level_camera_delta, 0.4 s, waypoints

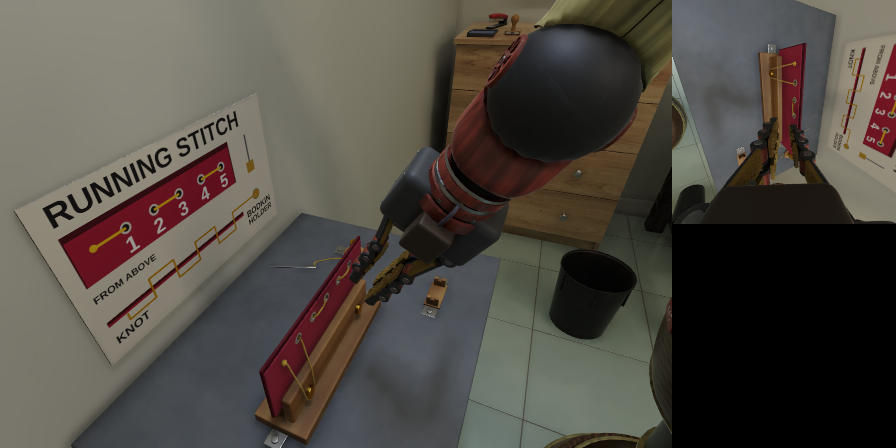R 24 314 341, -40 85 35, -79 -51 34, 16. Camera 506, -3 57 82, 100 6 0

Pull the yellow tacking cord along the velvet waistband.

R481533456555434503500
